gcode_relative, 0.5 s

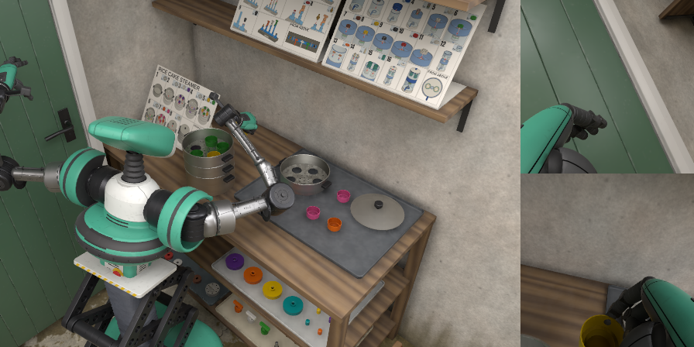R 570 -100 1054, 26 32 -91, 90 -43 11, 27, tips 15 17 124, 15 73 125, 7 45 62, -10 43 56, -22 41 51. L 149 471 1309, 72 30 -62, -45 -48 -75, 96, tips 15 12 123, 21 -106 124, 4 -106 125, -13 -107 122, -28 -104 102. Base. Camera -699 -896 2052, 68 38 -63, 49 -87 0

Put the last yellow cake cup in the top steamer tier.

T1 G91 G1 X-39.0 Y112.3 Z-13.0 A0.0 B0.4 C14.0 S11.5
